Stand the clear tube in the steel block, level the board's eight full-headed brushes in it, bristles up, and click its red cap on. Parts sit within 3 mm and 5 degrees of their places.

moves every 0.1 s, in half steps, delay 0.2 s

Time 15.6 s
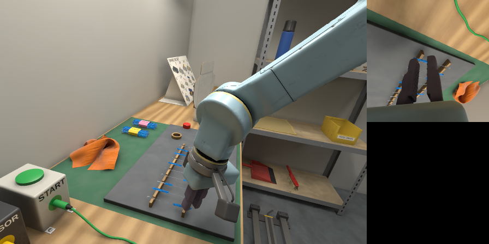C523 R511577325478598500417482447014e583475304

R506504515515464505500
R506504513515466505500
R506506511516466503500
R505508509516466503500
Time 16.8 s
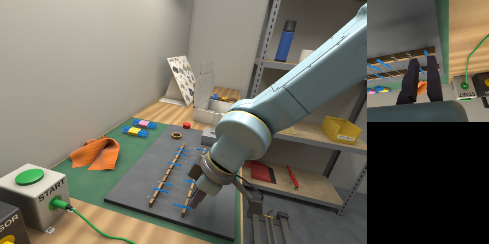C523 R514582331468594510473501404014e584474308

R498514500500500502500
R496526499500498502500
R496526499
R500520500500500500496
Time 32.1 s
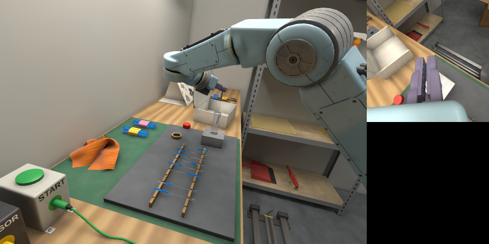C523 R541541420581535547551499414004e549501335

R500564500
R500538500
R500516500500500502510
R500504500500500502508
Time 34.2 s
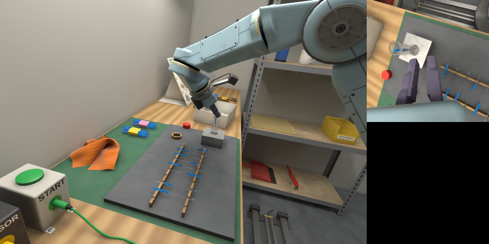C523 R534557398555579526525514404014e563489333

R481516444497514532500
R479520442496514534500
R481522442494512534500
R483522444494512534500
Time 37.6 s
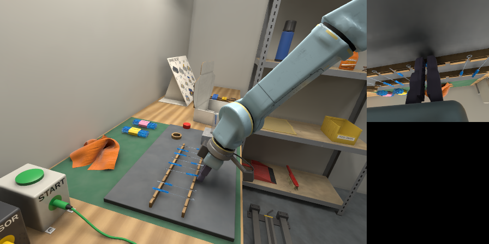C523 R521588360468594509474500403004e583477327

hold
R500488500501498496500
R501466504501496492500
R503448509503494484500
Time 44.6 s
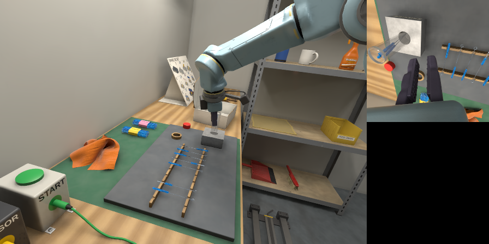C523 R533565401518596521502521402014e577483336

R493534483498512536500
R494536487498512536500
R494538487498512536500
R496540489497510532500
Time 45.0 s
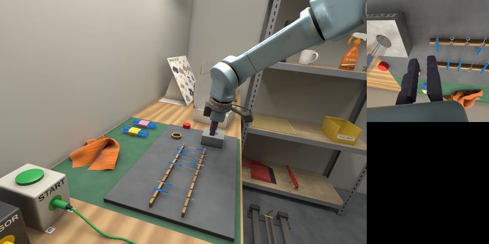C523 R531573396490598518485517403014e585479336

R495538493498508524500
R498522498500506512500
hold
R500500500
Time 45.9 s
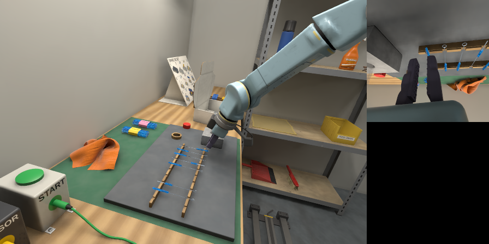C523 R531582394470594519474511404014e588480340

R500522500500500500495
R501512504500500500500
R499506504
hold
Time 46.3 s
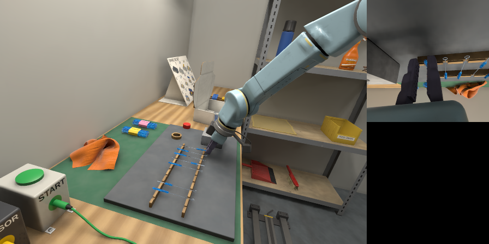C523 R531588394470594518475510404011e587482343

R500500500
R500500500500500500492
hold
hold
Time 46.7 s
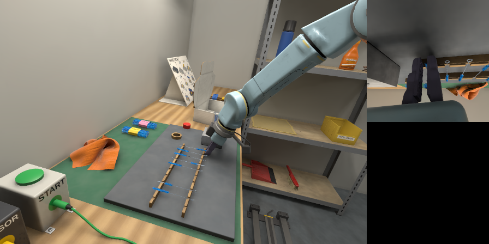C523 R531588395469594518475510404006e587482344

hold
R500496500
R502478502501498494500
R501458504502496488500
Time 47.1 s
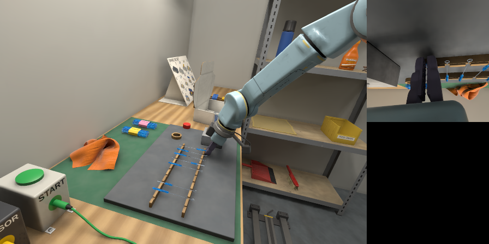C523 R531588395470594517475510404004e587482344

R501444504502492478500
R503438509501490470500
R502434512504490466500
R504436515504490466500
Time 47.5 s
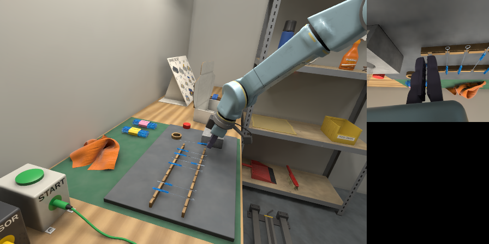C523 R531579396480596517480513403004e585480337

R503442517502488466500
R503444521502488466500
R502444523502488466500
R504448523502488466500
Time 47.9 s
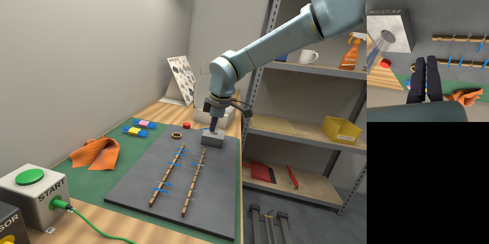C523 R532565399504598519493519402004e580481335

R504450525502488466500
R502452527504488466500
R503454529504488466500
R503456529502488466500
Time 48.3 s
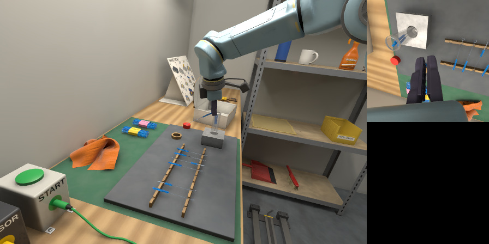C523 R532553405527594522508521403004e574484337

R503458529502490466500
R503462531504488464500
R503466531504488464500
R503468529502488466500
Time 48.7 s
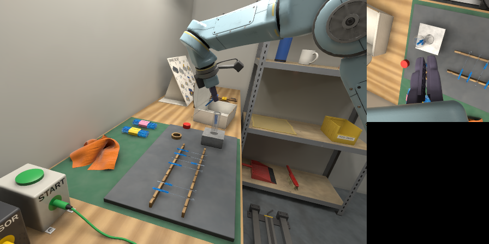C523 R533543411548583527522519404004e565490340

R503470529502488466500
R503474529504488466500
R504478527504488466500
R504480525502488466500
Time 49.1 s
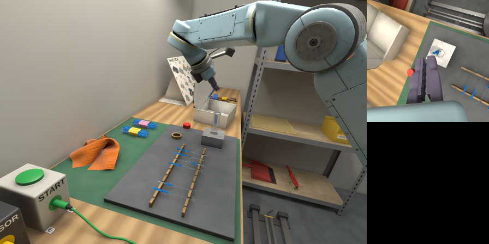C523 R534536418565568534535514407004e557497342

R502482525502488466500
R500486522504488466500
R501492518503490470500
R503494517502492474500
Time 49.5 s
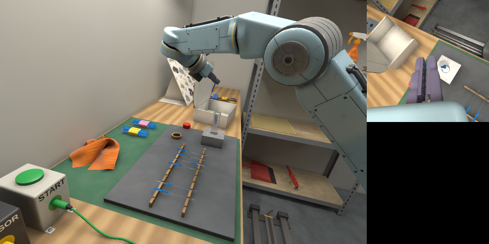C523 R534532423577549542546505411004e550503342

R502498511501494484500
hold
hold
hold
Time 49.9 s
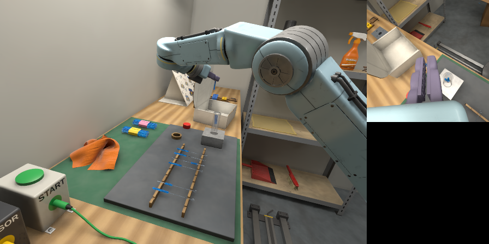C523 R534531426581536547551498414004e548505342

R521500481502500502500
R540502464e539448470
R536504467e534458477
R517512485
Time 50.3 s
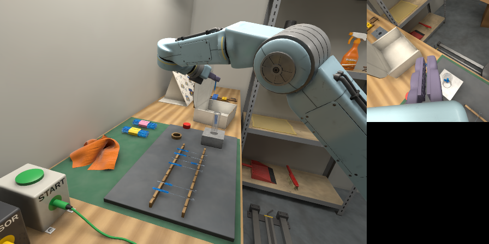C523 R538531424580536547551499414004e553499338

R505518493
R503522496
R500532500
R500544502
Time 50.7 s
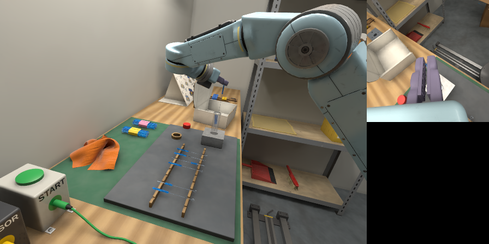C523 R541534420580536547551499414004e555497337

R496562501
R494578499500500500508
R494576497
R496564497
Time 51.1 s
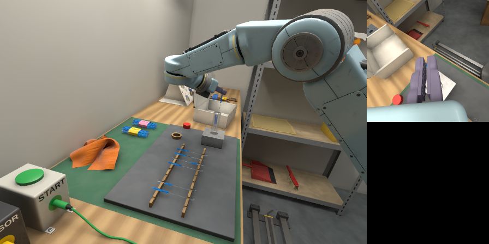C523 R541545420580536547551499414004e552500339

R498540498498500500500
R498516500498500500510
R500504500500500500508
hold
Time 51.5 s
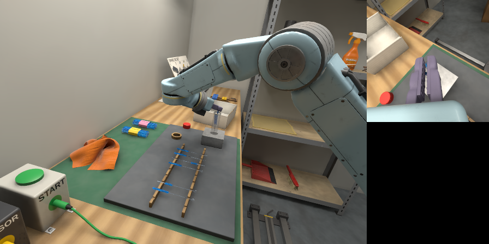C523 R540557419581536547551498414007e549503341

hold
hold
hold
R497488495503506509500
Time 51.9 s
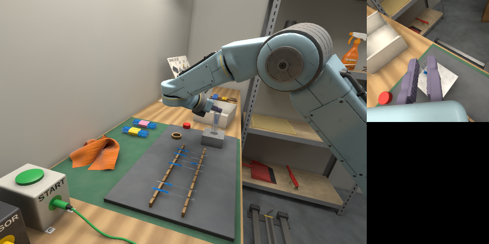C523 R540557420581536547551499414014e549503341

R494478489503514519500
R486474477504518525500
R476476464504518527500
R464478445504520527500
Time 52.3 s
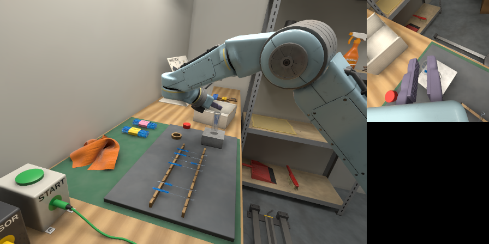C523 R539553417580545541543506410014e551501340

R456482434506520527500e507484481
R449490427504518527500
R448492422504516525500
R449498427503514519500
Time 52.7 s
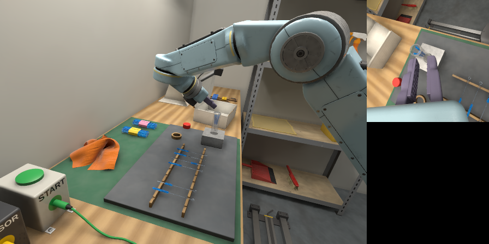C523 R529549403574560532527517405014e553498336

R459500441506516515500
R477500466529532519500
R494500489553552523500
R500500500565564525500
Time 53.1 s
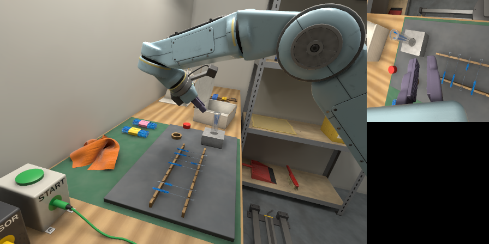C523 R521549390569567527508531405014e551497330

R500500502568566528500
R500500500568568528500
R500500500568570528500
R500502502569568526500
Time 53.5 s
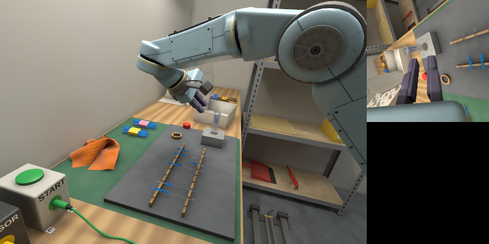C523 R521549390569567527457568440014e550497328

R500500502569566526500
R500500500570568528500
R500500498568568528500
R500500500568568528500
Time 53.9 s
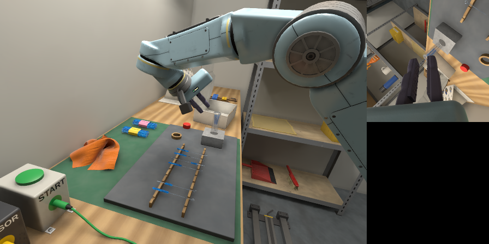C523 R521549390569567528429569510014e548498325

R500500500569568526500
R500500500567566525500
R500500500570568528500e493504491
R495502493561560526500
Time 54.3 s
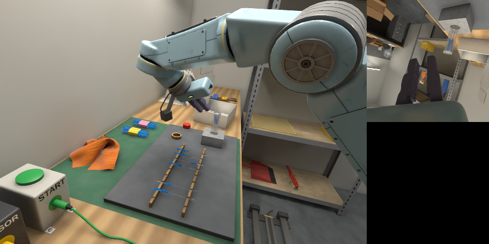C523 R521549390569567527440532574014e545500322

R479510468533542520500
R461522443508524513500
R451530427500520514500
R448534422499520516500
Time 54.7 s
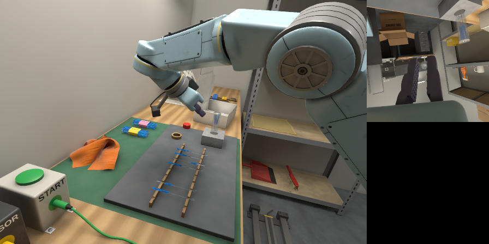C523 R516551383568570523467500594014e543502319

R446538422499522518500
R446542422499526518500
R448546424499528520500
R453548431498526522500
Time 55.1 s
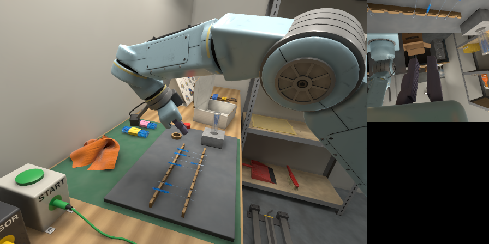C523 R504560366561578512484497599014e540505314

R460552439498528522500
R464554447498528522500
R472552459498528522500
R479550470498528522500
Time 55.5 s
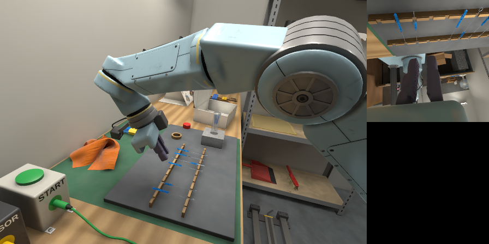C523 R495571352549587500506497600014e537507309

R485548479499524520500
R492538488500518514500
R497520495501510508500
hold
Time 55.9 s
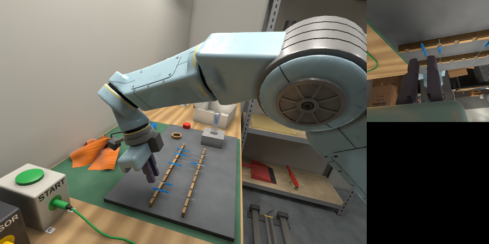C523 R492581347535593491525500597014e537507307

hold
hold
R500512502500500502500
R500526502
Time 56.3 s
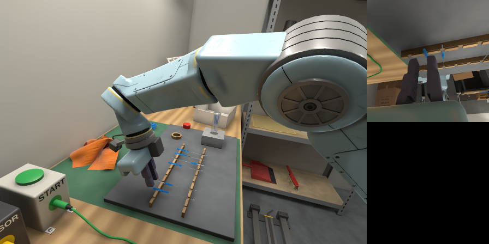C523 R492582347534594491526500597014e537507306

R500528500
R500522498500500500495
R501514496
R499506496
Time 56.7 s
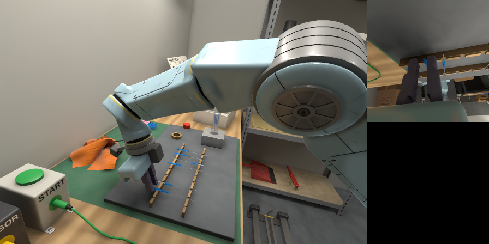C523 R492587347533594491526500597014e536509306

R498502498
hold
R500500500500500500492
hold
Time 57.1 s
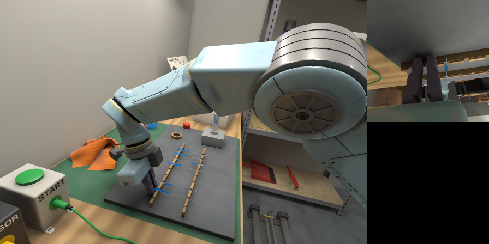C523 R491588347533594491526500597008e535509306

hold
hold
R500496500500500502500
R502476502499498506500
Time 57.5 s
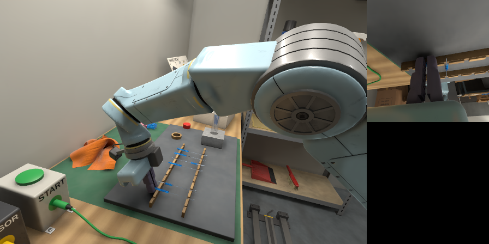C523 R491588347533594491526500597004e536509306

R505454507500496512500
R512440516502494523500e552442507
R516434523503494533500
R523430532500494536500
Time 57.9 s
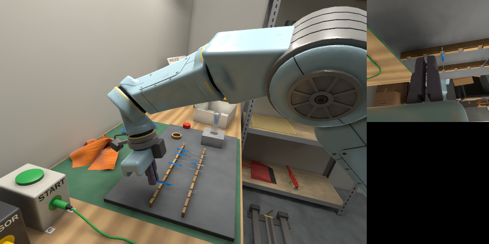C523 R492580348524597493523502597004e542501306

R528434541500492536500
R534436550502492537500
R540438553502492535500
R541440559502492535500
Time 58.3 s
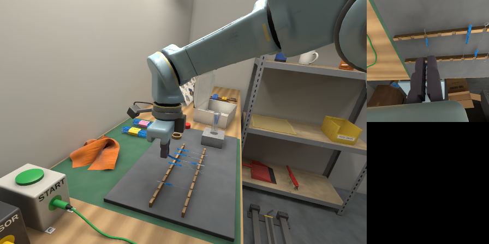C523 R497567356499600493517507598004e555490309

R544442564502492537500
R548446567502492537500
R549448569502492535500
R549452569502492535500
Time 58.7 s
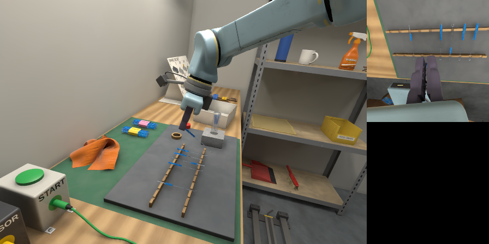C523 R507553369472596494509509599004e572480314

R549454569502492537500
R549456569502492537500
R547460569502492535500
R548464567502492535500
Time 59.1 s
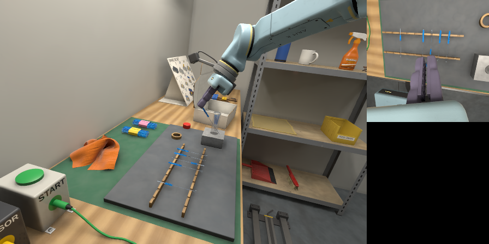C523 R519541387445583493499508600004e588475323

R546468564502490537500
R539474557502490537500
R536476555502492537500
R533478548502492537500
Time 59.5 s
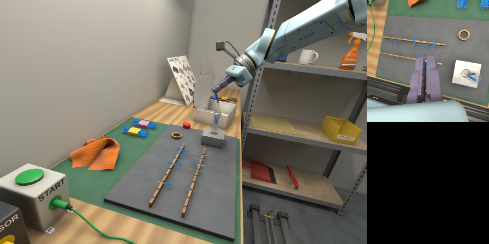C523 R529534401425565489491506599004e591476331

R528486539502492535500
R521490530503492533500
R516494523501494529500
R508498512501496516500
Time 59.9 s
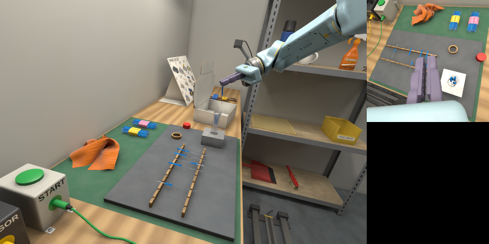C523 R536531410411543485484501599004e592479341

hold
R500500500
hold
R501500504
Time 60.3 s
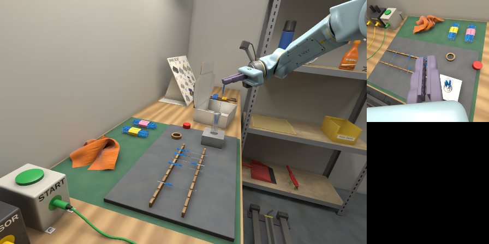C523 R537530411408536484482499598004e593480344

R502500527498500498500
R502504547
R501510543
R502514525
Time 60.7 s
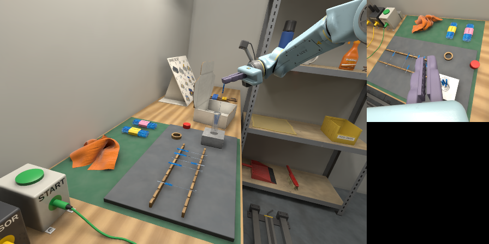C523 R537531417409537483482501598004e591483349

R501518508
R500524502
R500532500
R500544500
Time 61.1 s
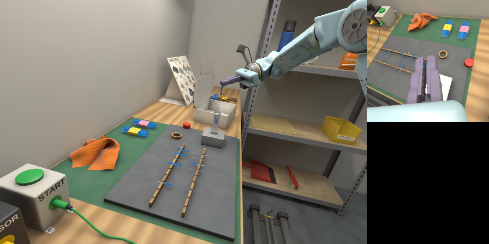C523 R537535420409537483482500598004e590485352

R500562500
R500576502500500500508
R500576502
R500566500
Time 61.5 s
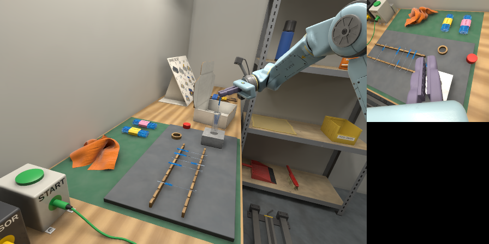C523 R537547420409537483482500598004e588488357

R500540500
R500516500502500500510
R500504500500500500508
hold
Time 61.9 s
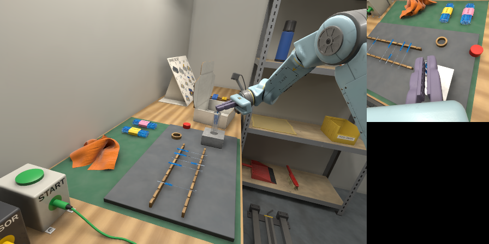C523 R537557420408537483482500598012e587492361

hold
hold
hold
R495494493500502488500
R488488486500506476500
